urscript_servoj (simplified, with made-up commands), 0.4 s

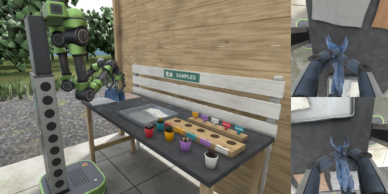R joints -24 -2 130 -15 -90 -161, 444 -90 975, 0 1 -100, -100 0 0, 0, tips 0 -5 141, 12 7 144, -12 7 144. L joints -25 -2 131 -16 -91 -160, 437 86 978, 0 0 -100, 100 0 0, 0, tips 0 3 141, 12 -7 146, -12 -11 144. Torso joints 654. Base. Camera -304 -1478 1320, 57 78 -25, 81 -59 -1
right: servoj([-0.4200, -0.0361, 2.2614, -0.2627, -1.5659, -2.8090])
right: rq_move(255)
right: set_thumb([0.000, -0.005, 0.141])
right: set_index([0.012, 0.007, 0.144])
right: set_middle([-0.012, 0.007, 0.144])
left: servoj([-0.4446, -0.0422, 2.2777, -0.2809, -1.5849, -2.7997])
left: rq_move(255)
left: set_thumb([0.000, 0.003, 0.141])
left: set_index([0.012, -0.007, 0.146])
left: set_middle([-0.012, -0.011, 0.144])
set_torso([0.654])
set_base([0.000, 0.000, 0.0000])

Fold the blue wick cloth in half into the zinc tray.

right: servoj([-0.4293, -0.0510, 2.2754, -0.2675, -1.5716, -2.8012])
right: set_thumb([0.000, 0.014, 0.129])
right: set_index([0.012, -0.010, 0.135])
right: set_middle([-0.012, -0.011, 0.135])
left: servoj([-0.4525, -0.0581, 2.2936, -0.2838, -1.5916, -2.7931])
left: set_thumb([0.000, -0.016, 0.129])
left: set_index([0.012, 0.016, 0.133])
left: set_middle([-0.012, 0.004, 0.137])
set_base([0.000, 0.000, 0.0003])
